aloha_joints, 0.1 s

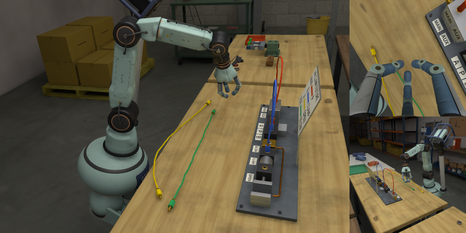R joints -12 -7 101 17 65 66, 414 157 117, 9 34 -94, 50 -83 -26, 20, tips 0 -18 147, 16 9 147, -16 9 147. Torso joints 59. Base. Camera 639 -1170 706, -30 84 -46, 95 30 -8
[-0.212, -0.123, 1.761, 0.304, 1.128, 1.153, 0.14, 0.000, -0.018, 0.147, 0.016, 0.009, 0.147, -0.016, 0.009, 0.147, 0.059, 0.000, 0.000, 0.000]

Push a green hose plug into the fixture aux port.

[-0.067, -0.151, 1.854, 0.518, 1.192, 1.086, 0.14, 0.000, -0.018, 0.147, 0.016, 0.009, 0.147, -0.017, 0.010, 0.147, 0.059, 0.000, 0.000, 0.000]
